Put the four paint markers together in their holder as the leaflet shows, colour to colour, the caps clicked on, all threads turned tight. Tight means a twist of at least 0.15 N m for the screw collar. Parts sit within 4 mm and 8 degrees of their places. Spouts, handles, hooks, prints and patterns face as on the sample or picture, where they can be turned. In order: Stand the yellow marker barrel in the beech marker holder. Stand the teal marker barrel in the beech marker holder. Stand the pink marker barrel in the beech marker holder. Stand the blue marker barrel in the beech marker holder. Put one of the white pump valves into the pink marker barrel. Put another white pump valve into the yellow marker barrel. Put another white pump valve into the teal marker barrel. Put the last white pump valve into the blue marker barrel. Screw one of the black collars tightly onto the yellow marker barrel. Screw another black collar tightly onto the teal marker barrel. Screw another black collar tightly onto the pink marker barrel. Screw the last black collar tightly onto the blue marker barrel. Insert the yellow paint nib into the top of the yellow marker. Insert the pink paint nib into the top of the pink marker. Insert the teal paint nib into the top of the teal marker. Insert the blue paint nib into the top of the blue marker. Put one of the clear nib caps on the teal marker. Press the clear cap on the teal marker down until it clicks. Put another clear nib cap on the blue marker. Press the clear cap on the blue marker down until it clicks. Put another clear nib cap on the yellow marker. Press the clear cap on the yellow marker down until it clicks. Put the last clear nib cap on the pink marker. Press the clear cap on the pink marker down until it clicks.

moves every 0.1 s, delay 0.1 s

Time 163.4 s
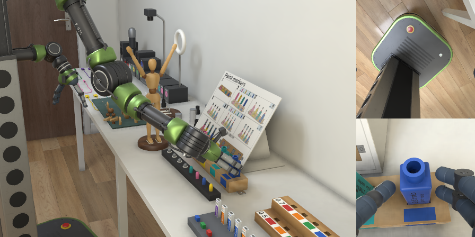C520 R545656567573562529537499407043t500469645i512530646m488529647e447588582 L381650712500600500595500469126t500575645i512426647m488426647e294584668

R499468500
R498459501500501501500
R492455506499506508500
R484458512499511517500
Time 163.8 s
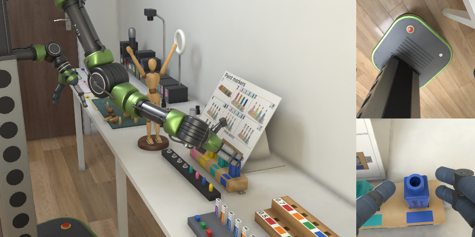C520 R545645567572563528536500407043t500469645i512530646m488529647e443591586 L381650712500600500595500469126t500575645i512426647m488426647e294584668

R473469520499516525500
R464481525499520529500
R457495530500523531500 L499500501
R453504533500525531500
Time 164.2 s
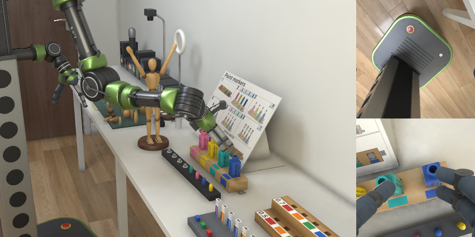C520 R536638572558580516519506402043t500469645i512530646m488529647e437595593 L381650712499600500595500469126t500575645i512426647m488426647e294584668

R450512535501526531500
R449517537501527531500
R449523537501527530500
R452527535501527528500
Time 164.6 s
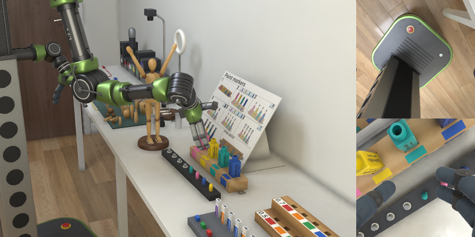C520 R520642583529596504487508401043t500469645i512530646m488529647e427600602 L381650712500600500595500469126t500575645i512426647m488426647e294584668

R459532529500525524500
R469534522500521520500
R481531514500514513500
R491525507
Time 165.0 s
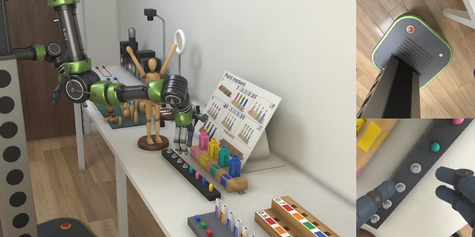C520 R507652593503600499460501408043t500469645i512530646m488529647e419602608 L380650712500600500595500469126t500575645i512426647m488426647e294584668

R496516502
hold
hold
hold
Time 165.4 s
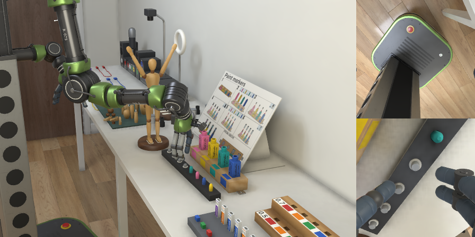C520 R506658594500600500457499410043t500469645i512530646m488529647e418602609 L381650712500600500595500469126t500575645i512426647m488426647e294584668

hold
R501502500t500508501i500492501m500491500
R502504500t500511501i500489501m500488500
R502508500500501499500t500512500i500488500m500489500
R502510500t500507497i500494498m500494498
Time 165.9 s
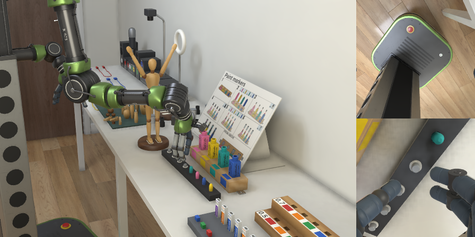C520 R506659594500600500457500410027t500477646i512522647m488521647e418602609 L380650712500600500595500469126t500575645i512426647m488426647e294584668

R501510500t500504500i500496500m500497500
R500509500t500507498i500495498m500495498
R500509500t500514495i500489497m500489497
R499510500t500502500i500498500m500498500
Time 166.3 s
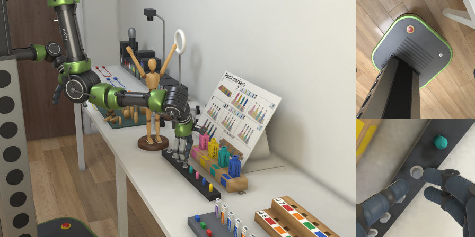C520 R507662593500600500456500410007t500488643i512513645m488513645e418602609 L380650712500600500595500469126t500575645i512426647m488426647e294584668

R499511500t500494503i500504502m500504502
R499511500
R499509500i500503501
R500507500t500498500
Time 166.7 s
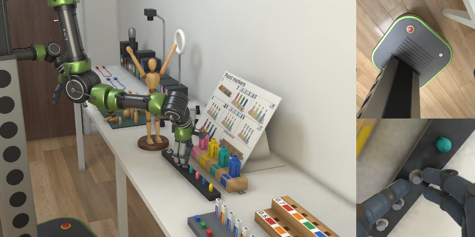C520 R507666593500600500456500410015t500483646i512516647m488516647e418602609 L380650712500600500595500469126t500575645i512426647m488426647e294584668

hold
R500502500500500500500
hold
Ri500501500
hold
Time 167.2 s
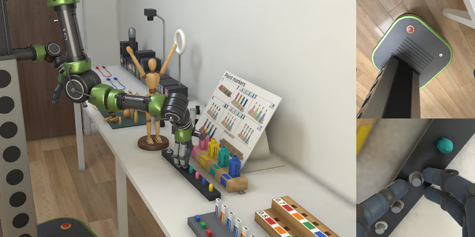C520 R507667593500600500456500410016t500483645i512516646m488516646e419602608 L380650712500600500595500469126t500575645i512426647m488426647e294584668

hold
R499500500t500504500i500496500m500495500
R499499500
Ri500495500
R500499501t500504500i500495500m500494500
Rt500504500i500495500m500495500
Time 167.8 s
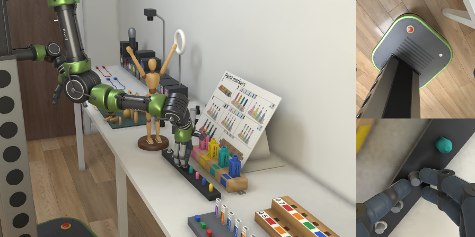C520 R507666593500600500456500410008t500487645i512512647m488512647e419602609 L381650712500600500595500469126t500575645i512426647m488426647e294584668

Rt500499500i500501500m500495500
Ri500500499m500494500
Rt500502499i500497499m500499499
hold
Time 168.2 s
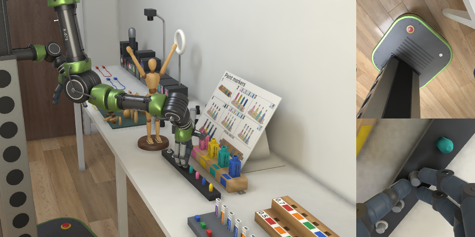C520 R507666594500600500456500410006t500486645i512512647m488506647e419602609 L380650712500600500595500469126t500575645i512426647m488426647e294584668

R499499500
R499498500
R499497500t500501500
R499495500
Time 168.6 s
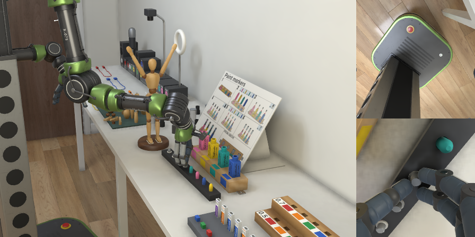C520 R507666594500600500456500410005t500488645i512511647m488508646e419602609 L380650712500600500595500469126t500575645i512426647m488426647e294584668

R499494500
R499494500
R500494500
hold
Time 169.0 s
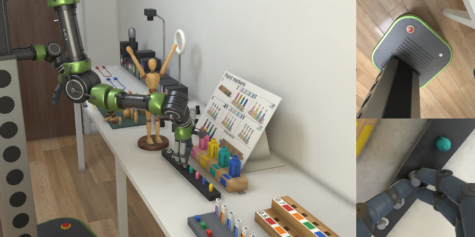C520 R507665593500600500456500410005t500487645i512511647m488508646e418602609 L380650712500600500595500469126t500575645i512426647m488426647e294584668

R500497500
hold
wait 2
R499495500
R499489501
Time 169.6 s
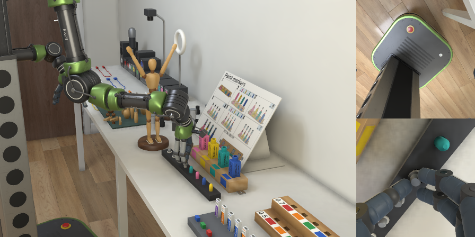C520 R507664593500600500456500410005t500487645i512511647m488508646e418602609 L380650712500600500595500469126t500575645i512426647m488426647e294584668

R502479504501499500500
R505471509501497500500
R511462518501495500500
R515456526501494501500
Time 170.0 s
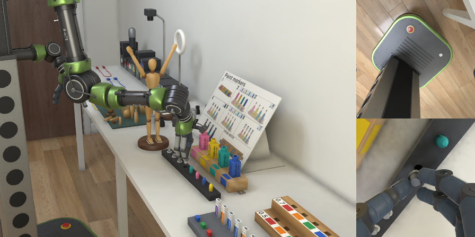C520 R507659594500600500457501410005t500487645i512511647m488508646e419602609 L380650712500600500595500469126t500575645i512426647m488426647e294584668

R520452535501493501500
R524451541501492500500
R526454546501492500500
R528460547501491500500
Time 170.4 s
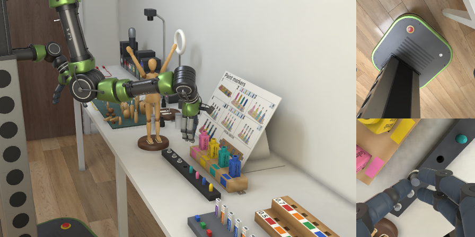C520 R513644604500600501464501407005t500487645i512511647m488508646e424601608 L380650712500600500595500469126t500575645i512426647m488426647e294584668

R527474545501491500500
R523488540502492500500
R515503527502494500500
R508511515
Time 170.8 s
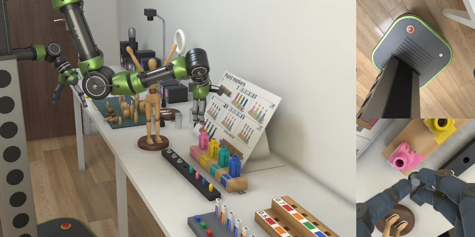C520 R523634620499600502474502404005t500487645i512511647m488508646e436598610 L381650712500600500595500469126t500575645i512426647m488426647e294584668

R502511505
hold
hold
hold
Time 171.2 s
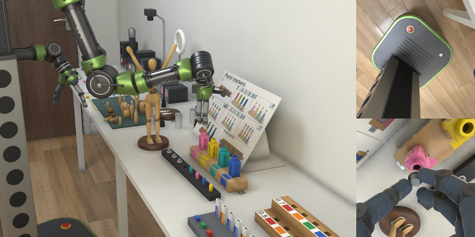C520 R525637622499600503476503403005t500487645i512511647m488508646e436598611 L381650712500600500595500469126t500575645i512426647m488426647e294584668

hold
hold
R499500500499500499500
R499501499
R499502499499500498500
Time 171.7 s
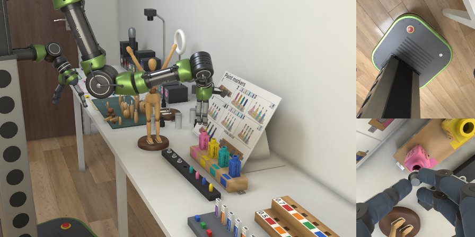C520 R524638622500600503476503403005t500487645i512511647m488508646e436598611 L381650712500600500595500469126t500575645i512426647m488426647e294584668

R499503499
R499504500
R499505500
R499507500
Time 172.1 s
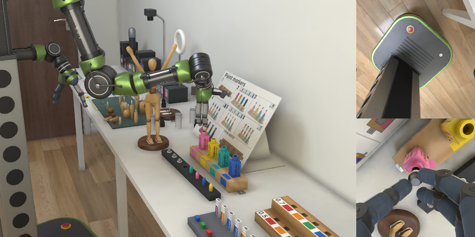C520 R524639622501600502476502403005t500487645i512511647m488508646e435598611 L381650712500600500595500469126t500575645i512426647m488426647e294584668

R499508500
R499508500
R499506500
hold
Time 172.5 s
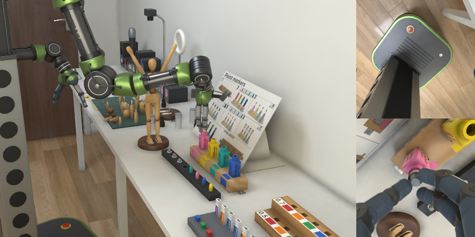C520 R525642622501600502476503403005t500487645i512511647m488508646e434598611 L381650712500600500595500469126t500575645i512426647m488426647e294584668

hold
hold
R499503500t500503499i500497499
R499504500t500504499i500496499m500499500
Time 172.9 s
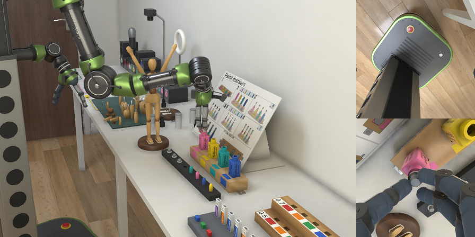C520 R525642622502600502476502403005t500488645i512511647m488508646e434598611 L380650712500600500595500469126t500575645i512426647m488426647e294584668

R499505500
R498506500
R498507500
R498509500
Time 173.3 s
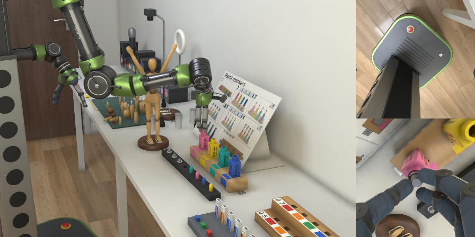C520 R525643622502600502476503403003t500489645i512511647m488507646e434598611 L380650712500600500595500469126t500575645i512426647m488426647e294584668

R499510500
R499511500
R499511500
R498512500
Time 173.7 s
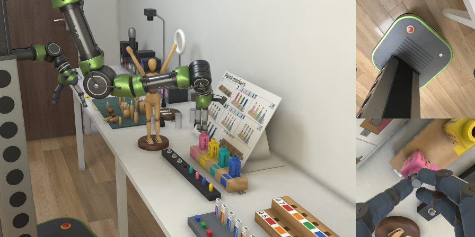C520 R525645622502600502476503403003t500489645i512511647m488507646e434599611 L380650712500600500595500469126t500575645i512426647m488426647e294584668

hold
hold
R499507500
R499504500
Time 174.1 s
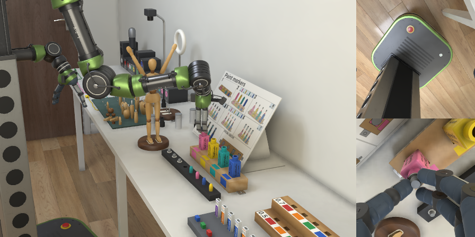C520 R525645622503600502476503403003t500489645i512511646m488507646e434599611 L380650712500600500595500469126t500575645i512426647m488426647e294584668

R499500500
R499498500
R499497500
hold
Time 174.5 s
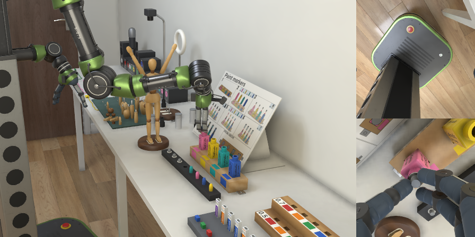C520 R525645622502600502476502403003t500488645i512511647m488507646e434599611 L380650712500600500595500469126t500575645i512426647m488426647e294584668

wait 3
Rt500502499i500497499
Rt500501500i500499500
Rt500499500i500501500m500501500
Rt500498500i500502500m500503500
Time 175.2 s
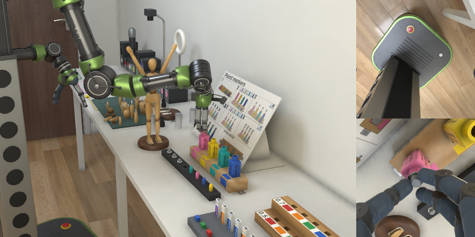C520 R525644622501600502476502403004t500488646i512511647m488507646e434599611 L381650712500600500595500469126t500575645i512426647m488426647e294584668

Rt500496500i500504500m500504500
Rt500496500i500505500m500505500
Rt500495500i500506500m500508501
Rm500507501
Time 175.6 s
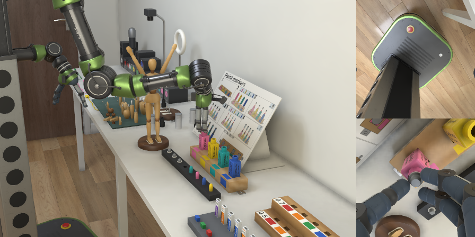C520 R525644622501600502476502403011t500484646i512515647m488510646e434599611 L381650712500600500595500469126t500575645i512426647m488426647e294584668

Ri500502500
Rm500503500
hold
hold
R498492500t500501500i500498499m500499500
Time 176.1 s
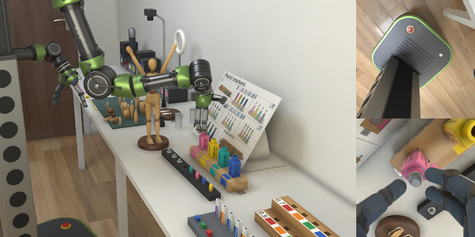C520 R525644622501600502476502403020t500481646i512518647m488518646e434599611 L381650712500600500595500469126t500575645i512426647m488426647e294584668

R495485500499501500500
R483482501499504500500
R468486503499507500500
R452498504499509500500
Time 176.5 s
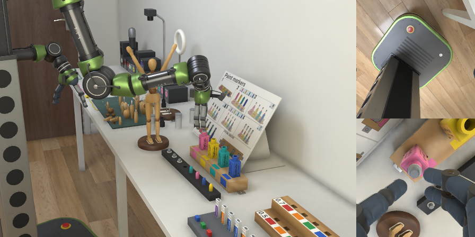C520 R521640622501600501472502404018t500482646i512517646m488517646e430600611 L381650712499600500595501469126t500575645i512426647m488426647e294584668

R442509505499509501500
R438521505499510501500
R440529504499509501500
R450534503500509501500
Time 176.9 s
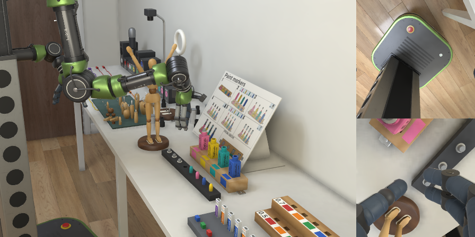C520 R504644624501600500464500407018t500482646i512517646m488517646e416602612 L380650712500600500595500469126t500575645i512426647m488426647e294584668

R462535502500508501500
R477531501
R489526501
R496516500
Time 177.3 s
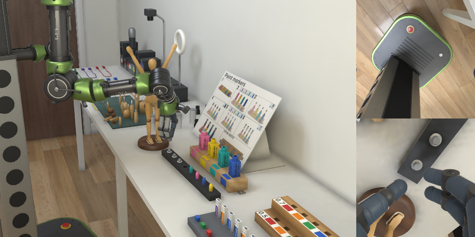C520 R492654624500600500456500410018t500482646i512517646m488517646e400602613 L380650712500600500595500469126t500575645i512426647m488426647e294584668

hold
hold
R500500500
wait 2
R500503501
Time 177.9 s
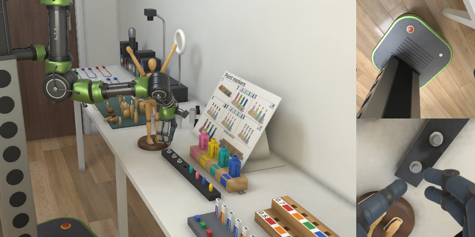C520 R492658625500600500456500410018t500482646i512517646m488517646e398602614 L380650712500600500595500469126t500575645i512426647m488426647e294584668

R499507501
R499509500
R499510500
R500511500
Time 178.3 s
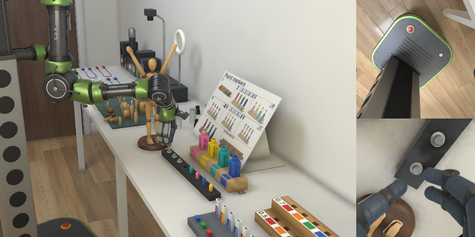C520 R492660625500600500456500410018t500482646i512517646m488517646e398602614 L380650712500600500595500469126t500575645i512426647m488426647e294584668

R500513500
R500514500
R499515500
R499513500
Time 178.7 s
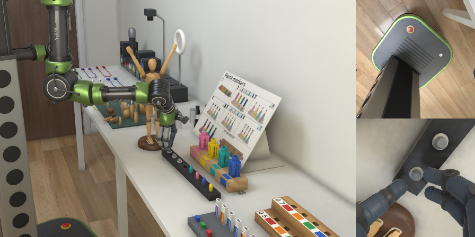C520 R492664625500600500456500410018t500482646i512517646m488517646e399602614 L380650712500600500595500469126t500575645i512426647m488426647e294584668

R499510500
R500506500
hold
hold
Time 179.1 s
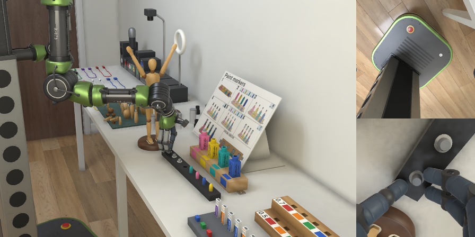C520 R492666625500600500456500410017t500483645i512517646m488517646e399602613 L380650712500600500595500469126t500575645i512426647m488426647e294584668

hold
R500501499t500504500i500496500m500496500
R500500499499500500500m500495500
R499499499t500505500i500496500
Rt500505500i500496500m500495500
